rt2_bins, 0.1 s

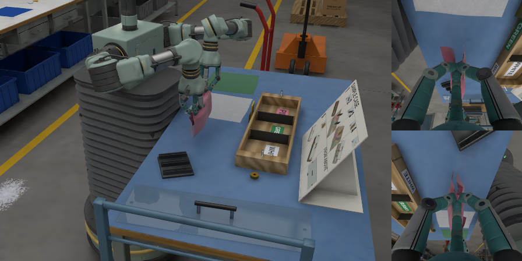R 432 -207 164, -3 19 -98, -95 30 9, 0, tips 0 -8 147, 7 5 148, -6 4 148. L 389 -6 165, 4 -19 -98, 75 66 -10, 2, tips 0 8 148, 7 -5 148, -7 -5 149. Base. Camera 1042 -1383 831, -40 78 -49, 89 46 1

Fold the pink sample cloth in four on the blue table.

0 118 126 125 128 128 128 169 128 128 128 128 128 128 128 128 128 117 126 125 128 128 128 164 128 128 128 128 128 128 128 128 128 128 128 128
